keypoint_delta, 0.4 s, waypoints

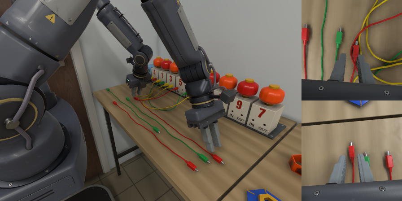R 167 334 346, 24 91 -35, -82 0 -57, 21. L -91 333 728, -24 91 35, 83 0 56, 21. Base. Camera 379, -2 46 89, 100 5 0

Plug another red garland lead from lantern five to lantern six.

R506518492500500500500500500 L502518514495500497505500503 B501500500
